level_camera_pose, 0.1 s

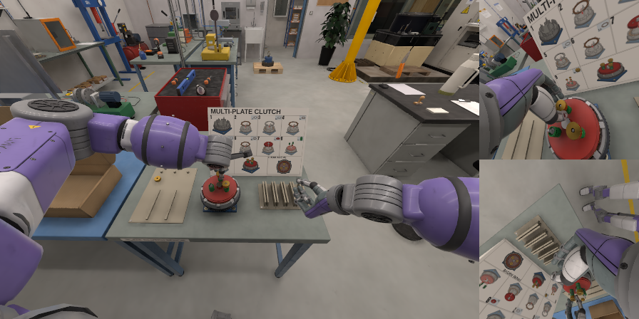R 185 417 292, -38 33 87, -3 93 -36, 14, tips 14 23 124, 24 50 125, 7 52 125, -10 43 56. L -75 454 390, 1 100 0, 37 -1 -93, 27, tips 15 -26 124, 23 -68 125, 6 -68 125, -10 -40 66. Base. Head 14 45. Camera 1437, 0 70 71, 100 0 0
R546604323462533587497593464014t500500500i500500500m500500500r500500500 L481614348501600500537499407027t500500500i500500500m500500500r500500500 B500500500 E500500

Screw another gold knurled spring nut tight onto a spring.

Ri500500501 L481614347500600500575500434027m500501500
